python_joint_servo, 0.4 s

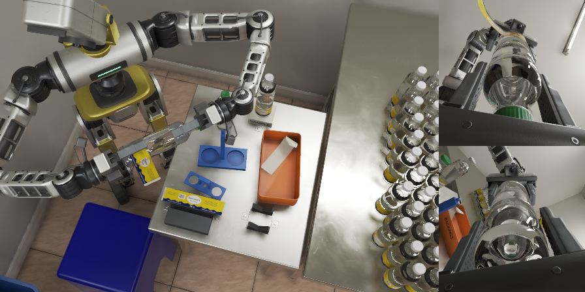R joints 75 51 -63 109 -26 38 -139, 422 -18 377, 0 100 1, 23 -1 97, 66. L joints 102 62 -95 107 2 45 31, 423 78 378, 0 -100 -2, 42 -1 91, 58. Torso joints 479. Base. Camera 932 -62 1393, -38 20 -90, 47 88 0
right.servo_j([1.314, 0.884, -1.105, 1.900, -0.460, 0.657, -2.429])
right.gripper.move(0.066)
left.servo_j([1.772, 1.082, -1.657, 1.869, 0.031, 0.784, 0.541])
left.gripper.move(0.058)
torso.move(0.479)
base.move(0.000, 0.000, 0.000)

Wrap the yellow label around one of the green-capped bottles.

right.servo_j([1.313, 0.885, -1.105, 1.902, -0.460, 0.657, -2.429])
left.servo_j([1.763, 1.084, -1.650, 1.871, 0.043, 0.782, 0.529])
left.gripper.move(0.048)
